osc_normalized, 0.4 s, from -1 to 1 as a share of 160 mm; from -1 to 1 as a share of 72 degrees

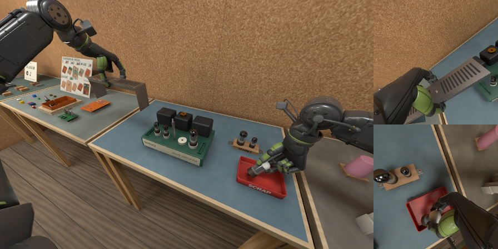R 419 -172 77, -23 60 -76, 26 -72 -64, 23, tips 20 25 124, 25 64 126, 6 63 125, -10 43 55, -22 42 50. L 533 428 283, 0 0 -100, -98 18 0, 51, tips 15 -13 125, 24 -79 126, 7 -80 125, -10 -43 55, -22 -42 51. Camera 107 22 445, 78 19 -60, 24 -97 0

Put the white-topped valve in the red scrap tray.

[0.002, 0.008, -0.065, 0.000, 0.000, 0.000, 0.82, -0.004, 0.000, -0.006, 0.000, 0.000, 0.000, 0.003, 0.018, 0.006, 0.000, 0.000, 0.000, 0.000, 0.000, 0.000, 0.000, 0.000, 0.000, 0.000, 0.000, 0.000, 0.24, 0.000, 0.000, 0.000, 0.000, 0.000, 0.000, 0.000, 0.000, 0.000, 0.000, 0.000, 0.000, 0.000, 0.000, 0.000]
